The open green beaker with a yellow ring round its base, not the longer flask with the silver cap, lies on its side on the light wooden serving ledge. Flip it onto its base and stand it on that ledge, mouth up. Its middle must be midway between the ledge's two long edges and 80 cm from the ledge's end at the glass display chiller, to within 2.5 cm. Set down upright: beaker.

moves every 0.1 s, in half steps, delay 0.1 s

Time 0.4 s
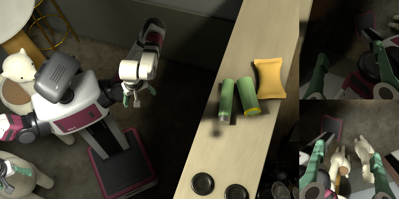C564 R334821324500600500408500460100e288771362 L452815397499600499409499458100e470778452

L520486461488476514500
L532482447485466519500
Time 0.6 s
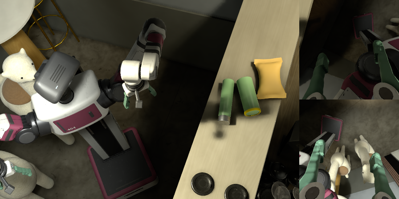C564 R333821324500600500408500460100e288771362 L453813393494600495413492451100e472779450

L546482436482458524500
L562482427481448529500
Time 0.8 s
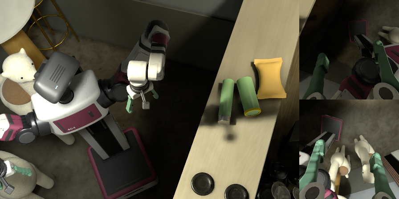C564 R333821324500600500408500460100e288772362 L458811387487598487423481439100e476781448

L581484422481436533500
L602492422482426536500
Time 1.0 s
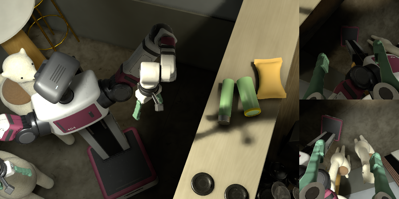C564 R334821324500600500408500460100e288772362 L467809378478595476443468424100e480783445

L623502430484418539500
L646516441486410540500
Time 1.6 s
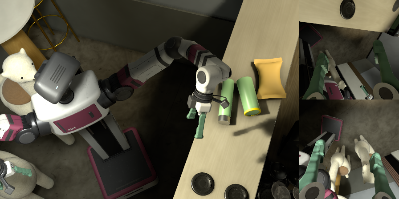C564 R334821324500600500408500460100e288772362 L517820366480579442550458425100e491799441

L665592562503404531500
L645594580505410528500
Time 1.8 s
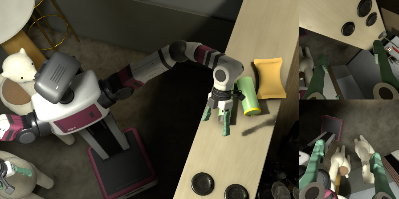C564 R334821324500600500408500460100e288772362 L535831373491578438579467448100e494807442

L624590594507418525500
L601580597507428520500
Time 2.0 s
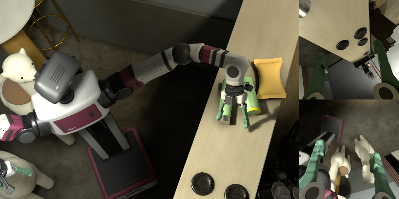C564 R334821324500600500408500460100e288772362 L548841383502579438594477474100e495812443

L577568592506440513500
L555552577507454508500
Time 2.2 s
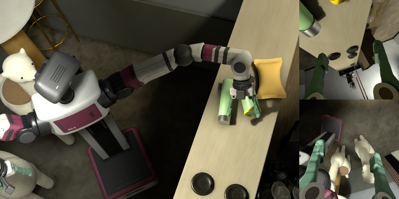C564 R334821324500600500408500460100e288772362 L557849394511580441599483496100e495816445

L535534556506468506500
L518516529503482502500
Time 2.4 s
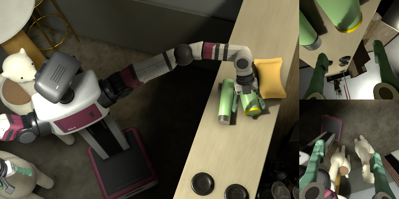C564 R334821324500600500408500460100e288772362 L560852399516581444599485506100e495817446

L507506508
hold
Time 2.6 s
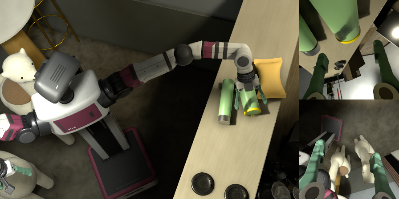C564 R334821324500600500408500460100e288771362 L562853402518582445598486511100e495817446

hold
hold
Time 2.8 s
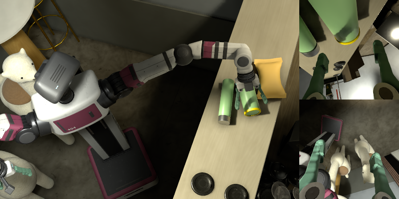C564 R334821324500600500408500460100e288772362 L562853401518582446598486511100e495817446

L502516504
L506536510499498502500
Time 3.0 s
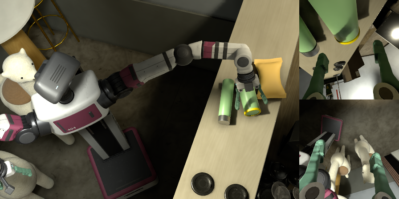C564 R334821324500600500408500460100e288771362 L562854401518582446598486511100e495818446

L508552514
L507560516
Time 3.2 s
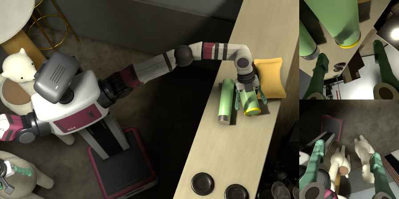C564 R334821324500600500408500460100e288771362 L563860403518582445598487512100e495822446

L507554516
L504542514
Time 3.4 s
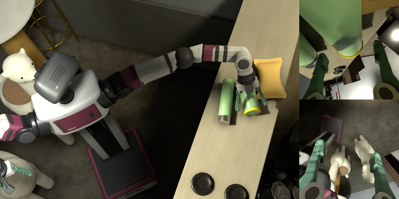C564 R334821324500600500408500460100e288771362 L564867405518582445598487512100e495827446

L501528507
L501520505
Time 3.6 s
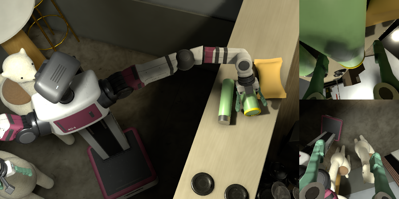C564 R334821324500600500408500460100e288771362 L564869406518582445598487512100e495829446

L501508503
L500502500
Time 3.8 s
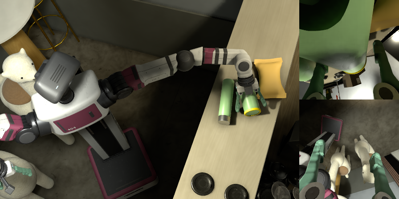C564 R334821324500600500408500460100e288771362 L564871406518582445598487512100e495830446

hold
hold
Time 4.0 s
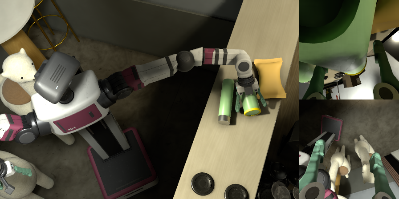C564 R334821324500600500408500460100e288771362 L564871406518582446598487512100e495830446

hold
hold
L499500502500500500462
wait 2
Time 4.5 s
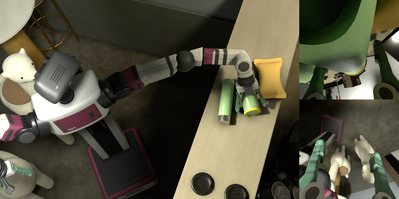C564 R334821324500600500408500460100e288771362 L564871406518582446598487512100e495830446

hold
hold
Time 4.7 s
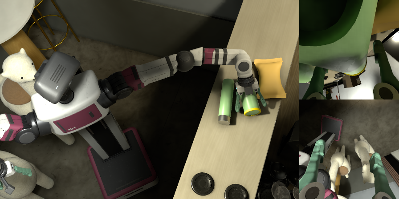C564 R334821324500600500408500460100e288771362 L564871406518582446598487512096e495830446

hold
hold
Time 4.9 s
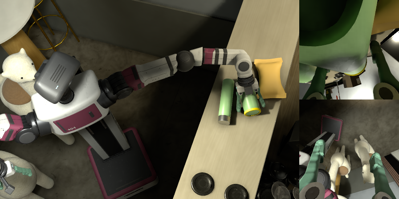C564 R334821324500600500408500460100e288771362 L564871406518582446598487512080e495830446

hold
hold
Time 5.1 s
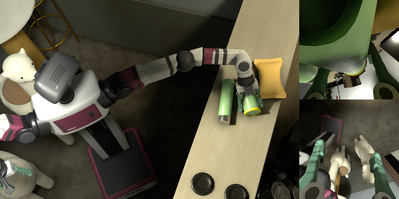C564 R334821324500600500408500460100e288771362 L564871406518582446598487512067e495830446

hold
L500490500501500498495
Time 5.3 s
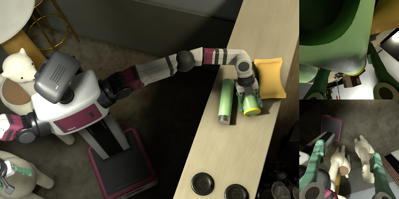C564 R334821324500600500408500460100e288771362 L564871406518582446598487512066e495830446

L501474498
L498462496504504498500
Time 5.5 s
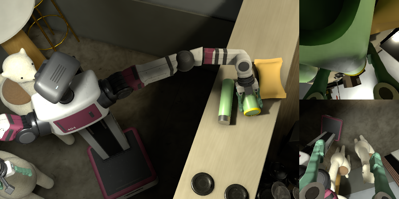C564 R334821324500600500408500460100e288771362 L564870406518582446598486512066e495828446

L495460493511512493500
L494462487519518488500
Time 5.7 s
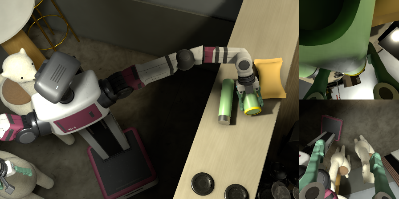C564 R334821324500600500408500460100e288771362 L564865406518584448598483507066e495825446

L493468480521522484500
L491474476522526482500
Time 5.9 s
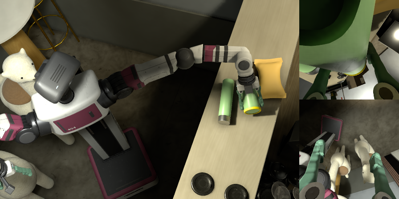C564 R334821324500600500408500460100e288771362 L563862404519586452598479500066e496821445

L490480473523526483500
L488486472523524483500
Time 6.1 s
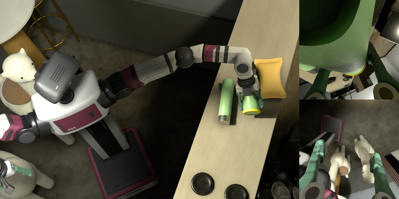C564 R334821324500600500408500460100e288771362 L562859401520588458595472488066e496819444

L489490471521524484500
L489492471519526483500
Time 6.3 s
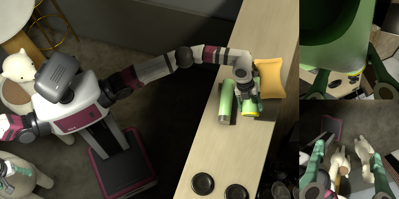C564 R334821324500600500408500460100e288771362 L561858398523591464592468477066e496817443

L490494469520526481500
L487496470521524480500
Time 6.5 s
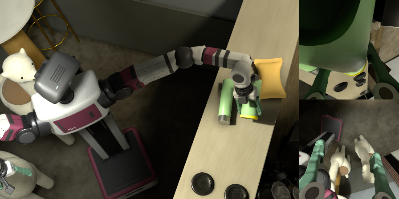C564 R334821324500600500408500460100e288771362 L560858395525591468587464465066e496816442

L486496469520524481500
L484496472520526481500
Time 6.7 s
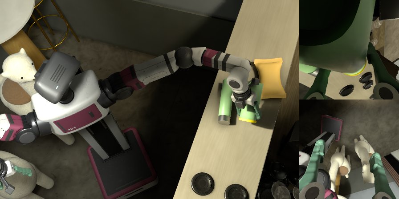C564 R334821324500600500408500460100e288771362 L558857391531592474578460452066e496815442

L484496472520526481500
L484496472520526481500
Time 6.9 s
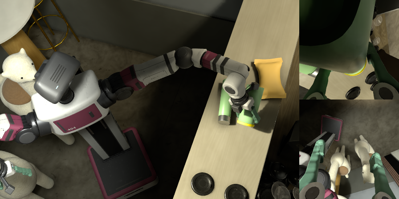C564 R334821324500600500408500460100e288771362 L557857388534591477572459444066e496815441

L484496472517524482500
L481498473518524480500
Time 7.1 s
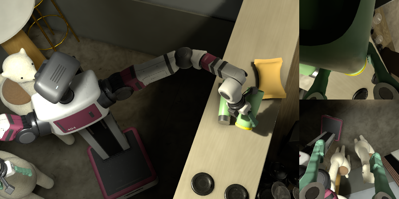C564 R334821324500600500408500460100e288771362 L556857385539590481563459434066e496815441

L481498473518526480500
L484498472518526480500
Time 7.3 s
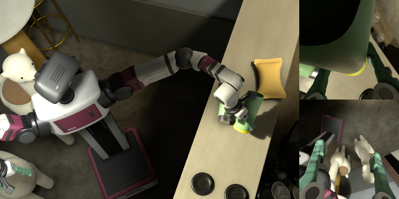C564 R334821324500600500408500460100e288771362 L554857382544588483553459426066e496816440

L483500474518524480500
L483500474517524478500
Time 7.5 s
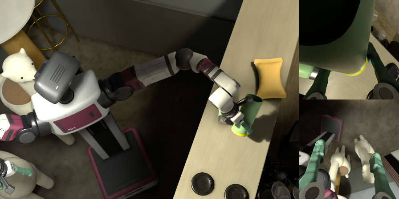C564 R334821324500600500408500460100e288771362 L552857379549586485542461418066e497817439

L480500475517524478500
L480500475518524480500
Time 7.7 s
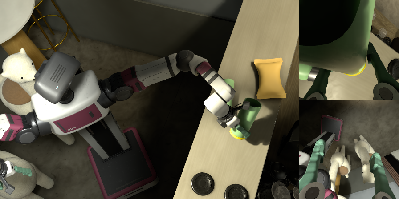C564 R334821324500600500408500460100e288771362 L549857375557581486529464411066e497818439

L478500474518526480500
L477500475517526478500
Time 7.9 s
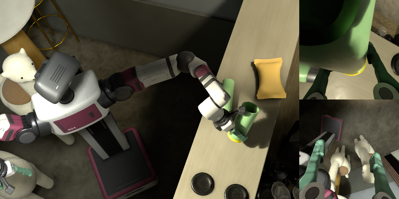C564 R334821324500600500408500460100e288771362 L548857373560579486520468407066e498821438

L479500476517524478500
L479502476517524478500
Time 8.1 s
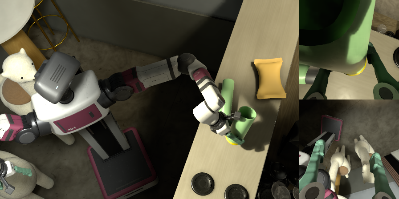C564 R334821324500600500408500460100e288771362 L545857370567573484505475403066e498823437

L482508476517524478500
L483512477517524478500
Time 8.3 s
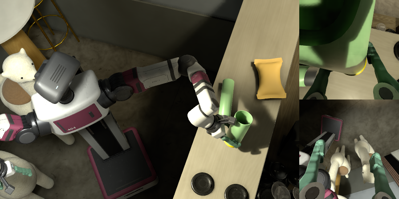C564 R334821324500600500408500460100e288771362 L543857368570569483497480402066e499826436

L485520478517524478500
L488526481516522479500
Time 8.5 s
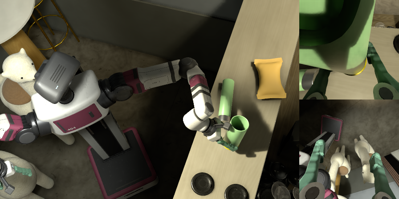C564 R334821324500600500408500460100e288771362 L541859365574564481486487402066e499830435

L491526488513518485500
L492522493511512488500
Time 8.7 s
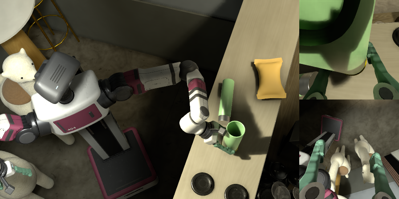C564 R334821324500600500408500460100e288771362 L540862363577560479478494403066e499834435

L493516496508508491500
L497510498505506496500
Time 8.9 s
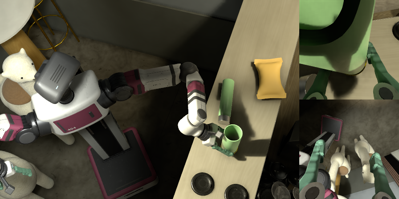C564 R334821324500600500408500460100e288771362 L539865363579557478473500404066e498837435

hold
L499500502500500500500
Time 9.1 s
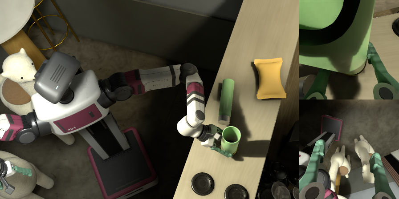C564 R334821324500600500408500460100e288771362 L539865362579557477472501404066e498837435

hold
hold
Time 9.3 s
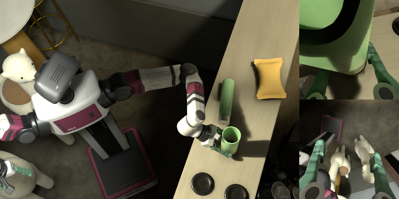C564 R334821324500600500408500460100e288771362 L539865363579556477472501404066e498837435

L501506498497500501500
L502512497
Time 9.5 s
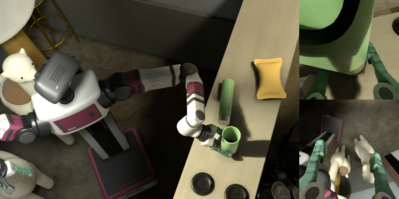C564 R334821324500600500408500460100e288771362 L539865363579556477472500404066e498837435

L501516498
L500516500498500499500
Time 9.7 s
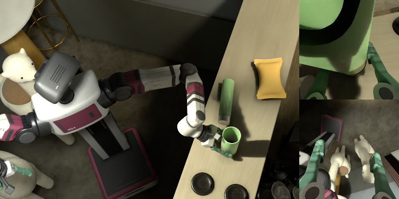C564 R334821324500600500408500460100e288771362 L540867362579556476472499404066e498839435

L500512500
L498508499
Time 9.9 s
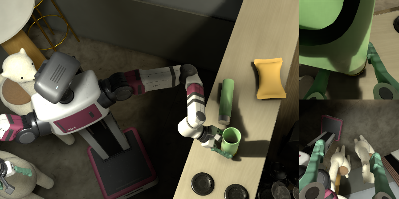C564 R334821324500600500408500460100e288771362 L540869362579556476472499404066e498840435

hold
hold
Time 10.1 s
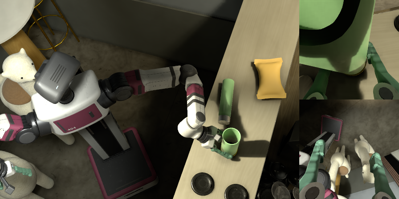C564 R334821324500600500408500460100e288771362 L540870362579556476472499404066e498841435

hold
L500500500500500500534
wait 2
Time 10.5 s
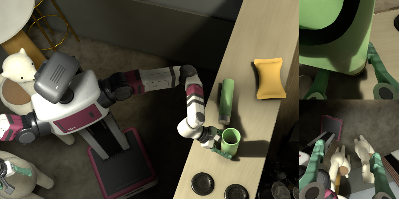C564 R334821324500600500408500460100e288771362 L540870362579556476472499404066e498841435

hold
hold
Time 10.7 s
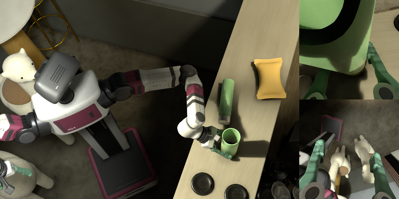C564 R334821324500600500408500460100e288771362 L540870362579556476472499404072e498841435

hold
hold
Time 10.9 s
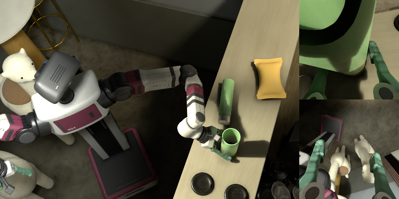C564 R334821324500600500408500460100e288771362 L540870362579556476472499404088e498841435

hold
L497498501
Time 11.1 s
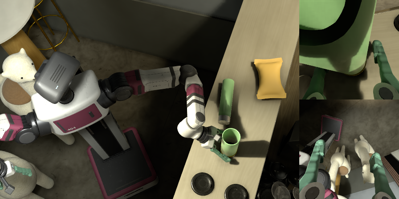C564 R334821324500600500408500460100e288771362 L540870362579556476472499404100e498841435

L485490505
L471480511
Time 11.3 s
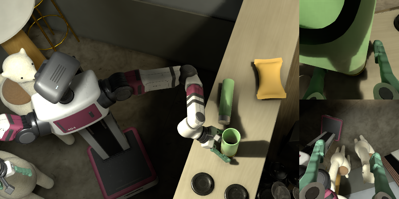C564 R334821324500600500408500460100e288771362 L539869362579556476472499404100e498839436

L452466516
L436454519
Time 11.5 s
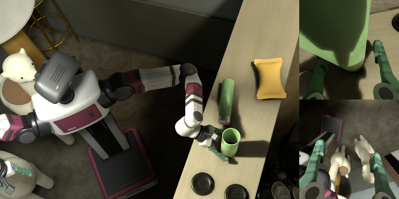C564 R334821324500600500408500460100e288771362 L533865364579556476472499404100e498835437

L431450520
L434452520
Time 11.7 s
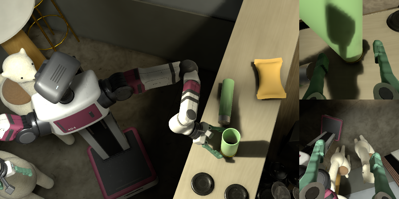C564 R334821324500600500408500460100e288771362 L528861366579556476472499404100e498828437

L446462518
L464474511
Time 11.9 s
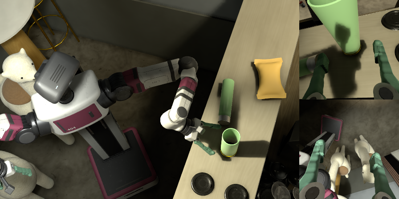C564 R333821324500600500408500460100e288771362 L520856368580555476472499404100e498824437

L483486506
hold
